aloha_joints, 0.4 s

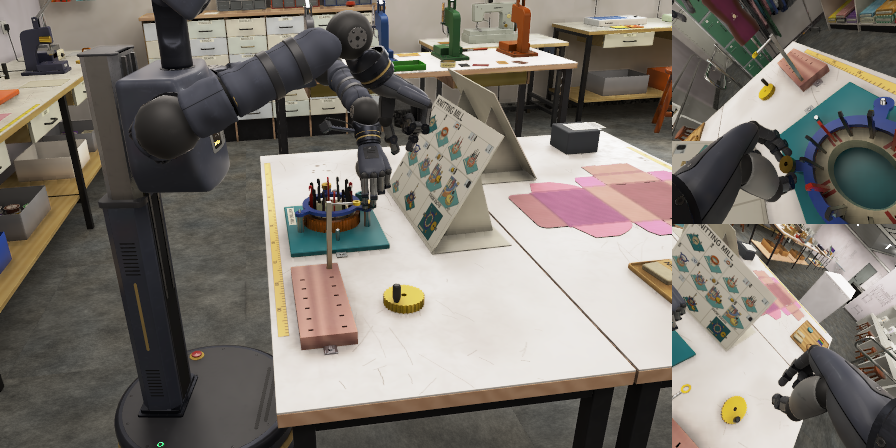R joints 130 68 -106 89 106 -74 -3, 545 -373 318, 0 0 -100, 91 42 0, 4, tips 15 33 125, 16 61 125, 6 43 74, -10 40 66, -21 39 59. L joints 94 25 -102 100 98 -43 -10, 483 -43 76, 0 0 -100, -16 99 0, 23, tips 15 -29 124, 24 -67 125, 6 -66 125, -10 -40 65, -21 -39 58. Torso joints 630. Base. Camera 479 -1387 629, -5 91 -41, 100 4 -3
[1.643, 0.441, -1.780, 1.737, 1.714, -0.748, -0.181, 0.24, 0.015, -0.029, 0.124, 0.024, -0.067, 0.125, 0.006, -0.066, 0.125, -0.010, -0.040, 0.065, -0.021, -0.039, 0.058, 2.266, 1.181, -1.856, 1.560, 1.856, -1.290, -0.047, 0.04, 0.015, 0.033, 0.125, 0.016, 0.061, 0.125, 0.006, 0.043, 0.074, -0.010, 0.040, 0.066, -0.021, 0.039, 0.059, 0.630, 0.000, 0.000, 0.000]

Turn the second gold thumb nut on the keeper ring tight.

[1.659, 0.440, -1.811, 1.885, 1.213, -0.798, 0.632, 0.23, 0.014, -0.026, 0.124, 0.024, -0.062, 0.125, 0.006, -0.064, 0.125, -0.010, -0.040, 0.066, -0.021, -0.040, 0.059, 2.260, 1.187, -1.860, 1.568, 1.853, -1.279, -0.047, 0.05, 0.015, 0.032, 0.125, 0.015, 0.061, 0.126, 0.006, 0.043, 0.074, -0.010, 0.041, 0.065, -0.022, 0.040, 0.059, 0.635, 0.000, 0.000, -0.001]
